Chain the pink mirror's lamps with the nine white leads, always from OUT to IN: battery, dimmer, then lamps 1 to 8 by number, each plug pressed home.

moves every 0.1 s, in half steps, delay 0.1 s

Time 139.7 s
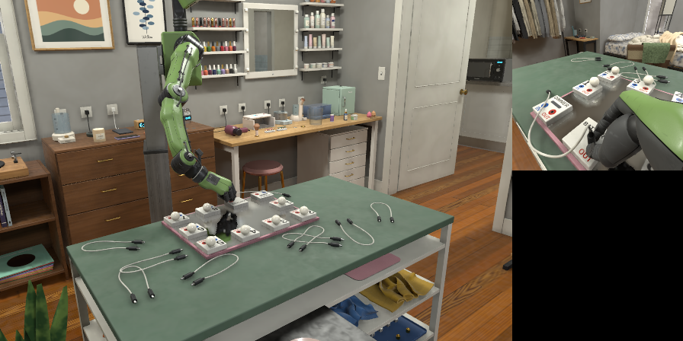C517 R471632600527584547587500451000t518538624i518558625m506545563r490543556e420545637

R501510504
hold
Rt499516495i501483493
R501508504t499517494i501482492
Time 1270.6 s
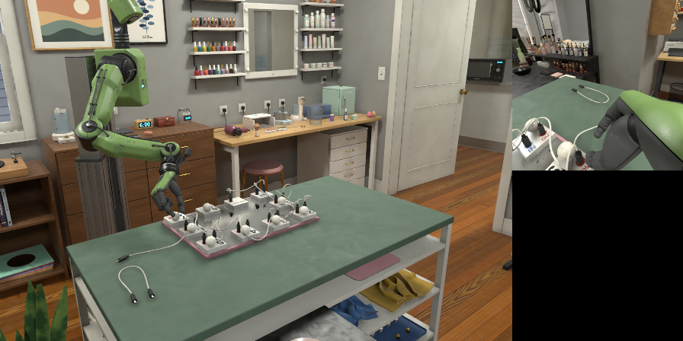C517 R433620547547579461440495420012t515528624i516566625m506543574r490540566e355570598

R493466485489488525500
R496472477490482529500
R497472474490480532500
R495470473491482533500
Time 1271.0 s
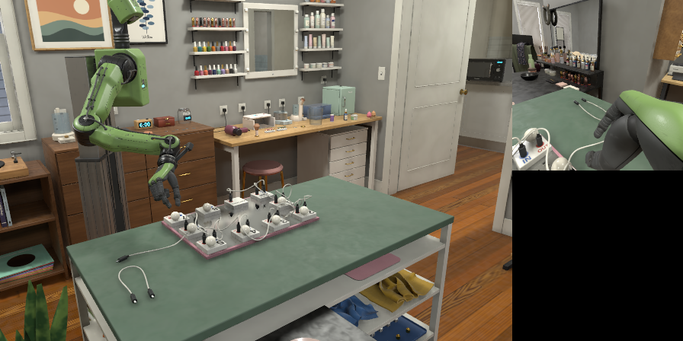C517 R431613544537583458450480416012t515528624i516566625m506543574r490540566e354565594

R495470473491482533500
R495472473490484532500
R494474474491484533500
R491478474491484533500
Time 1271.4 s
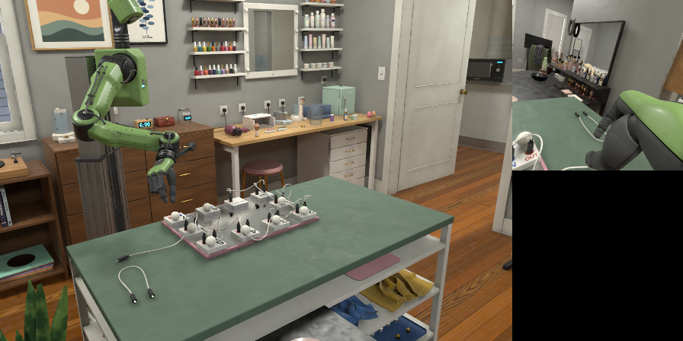C517 R430608538522587456467465412012t515528624i516566625m506543574r490540566e355560591

R490480475493484532500
R485486476494486534500
R484492477495486535500
R481496477495486535500
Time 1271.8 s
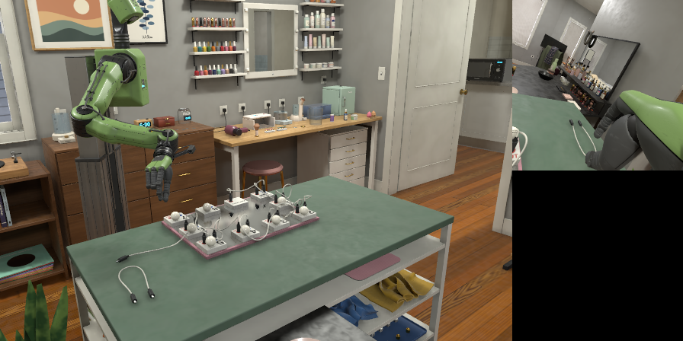C517 R427604533505589454487455412012t515528624i516566625m506543574r490540566e356556589

R479498478498486535500
R479500478498486535500
R479502478498486535500
R478502477498486535500
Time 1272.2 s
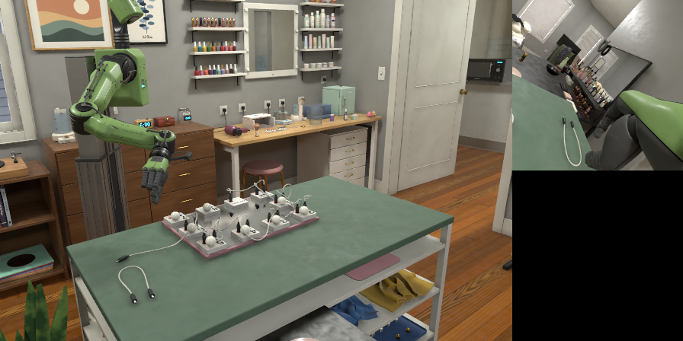C517 R422604528487587452507453412012t515528624i516566625m506543574r490540566e355554588

R477502478498488535500
R478502477500488534500
R478502477500486534500
R477502475499486537500
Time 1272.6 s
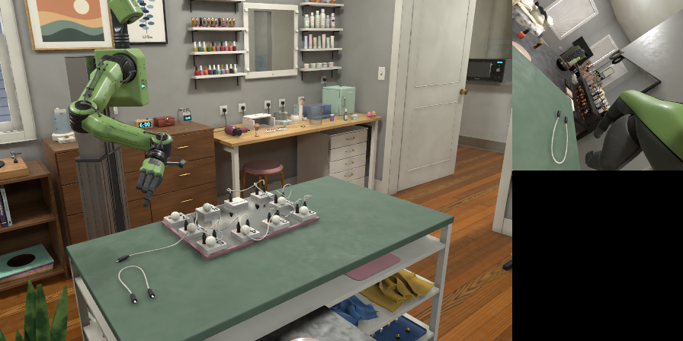C517 R417605523471581450527457414012t515528624i516566625m506543574r490540566e355552587

R477502475501486536500
R477502475500488534500
R477502475500486534500
R477502475501486536500
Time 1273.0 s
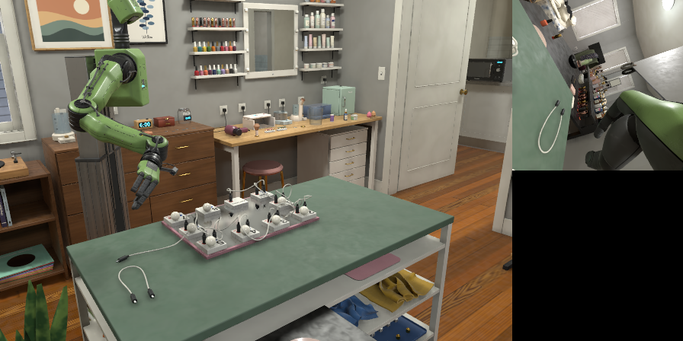C517 R411605518456572447545466417012t515528624i516566625m506543574r490540566e355551587

R477502475501486536500
R477502475502486534500
R475502476502486534500
R477502478501486533500
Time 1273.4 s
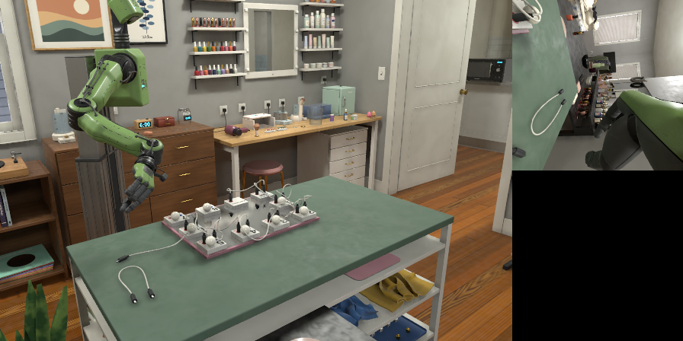C517 R406605512445561442560481422012t515528624i516566625m506543574r490540566e354550586

R481502480500488528500
R487500487501492517500
R496500495
hold
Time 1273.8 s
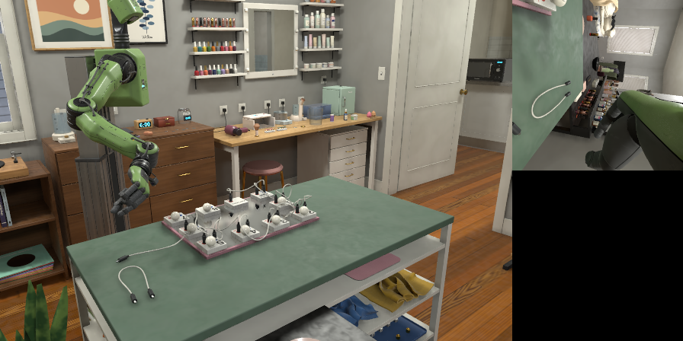C517 R402605509440552439568492427012t515528624i516566625m506543574r490540566e354550586

R500498500500500500500
R500500500
R500508500e500508500
R501522502e500524500
R501540502e500540500
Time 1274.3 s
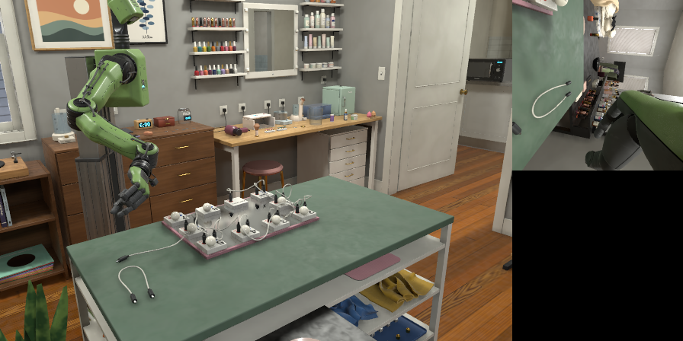C517 R402606509440552439568492427012t515528624i516566625m506543574r490540566e354550586

R500552500e501550502
R500558500e500554503
R500556500e500552503
R501550502e501550502
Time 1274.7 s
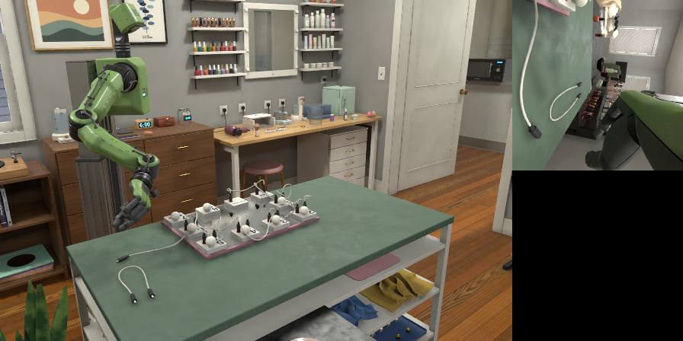C517 R402617509440552439568493427012t515528624i516566625m506543574r490540566e354560586

R503548500e500548500
R503548500e500548500
R502542499e500544500
R500530500e500534497
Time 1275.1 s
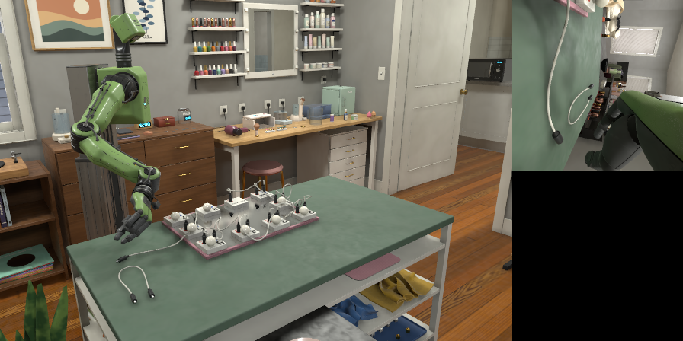C517 R402627509440552439568493427012t515528624i516566625m506543574r490540566e354570586

hold
hold
hold
hold
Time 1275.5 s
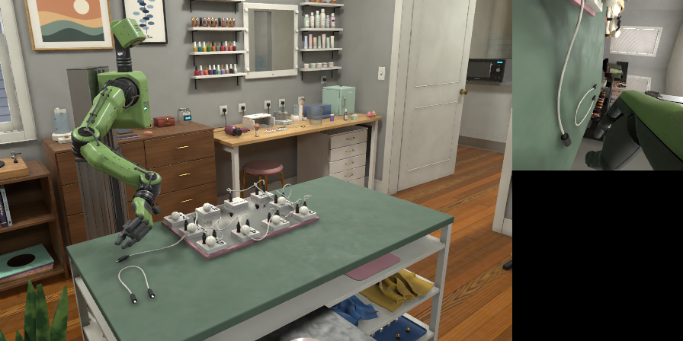C517 R402629509440551439568492427012t515528624i516566625m506543574r490540566e354574586

hold
R498534504506498495500
R498562507512496490500
R497564505512496490500
